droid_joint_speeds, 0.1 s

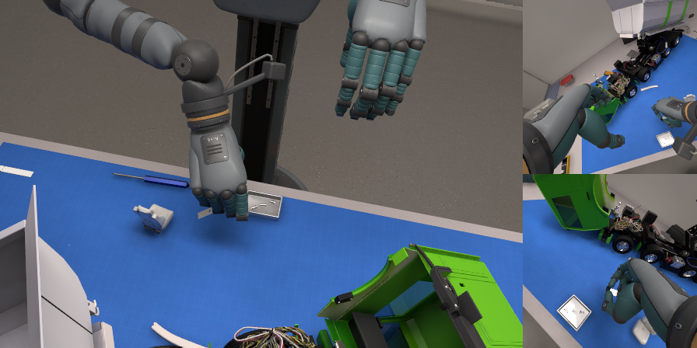R joints 87 21 -88 88 -116 58 -119, 524 54 71, -7 24 -97, 95 30 1, 2, tips 18 34 107, 18 56 108, 7 44 67, -10 42 60, -21 40 55. L joints 117 40 -74 84 81 -96 50, 509 160 324, 3 -10 -99, -100 -7 -2, 73, tips 15 -2 124, 21 -90 125, 4 -91 125, -12 -91 122, -28 -96 106. Torso joints 677. Camera 1037 115 747, -65 -5 -76, -18 98 9

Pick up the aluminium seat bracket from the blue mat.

[-0.07, 0.18, 0.13, 0.15, -0.08, -0.04, 0.52, 1.00, 0.000, 0.000, 0.000, 0.000, 0.000, 0.000, 0.000, 0.000, 0.000, 0.000, 0.000, 0.000, 0.000, 0.000, 0.000, -0.30, 0.34, 0.10, 0.66, -0.10, 0.32, 0.93, 0.47, 0.000, -0.055, -0.002, 0.000, 0.037, -0.001, 0.000, 0.034, 0.000, 0.000, 0.035, 0.000, 0.000, 0.058, 0.004, 0.000]
